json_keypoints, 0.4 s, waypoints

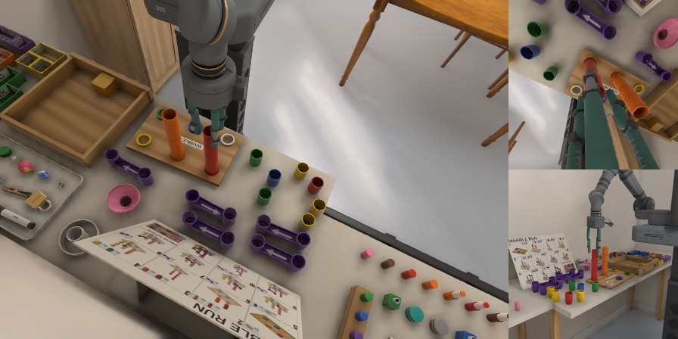R 363 203 199, 1 0 -100, 94 -35 0, 49. Base. Camera 747 394 791, -49 -9 -87, -36 93 11
{"arm": {"points": [362.9, 202.2, 318.6, 331.1, 214.7, 198.5, 395.8, 190.7, 198.7]}, "base": [0.0, 0.0, 0.000]}

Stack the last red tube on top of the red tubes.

{"arm": {"points": [358.9, 216.7, 379.7, 327.4, 229.4, 259.5, 392.3, 206.0, 259.8]}, "base": [0.0, 0.1, 0.000]}
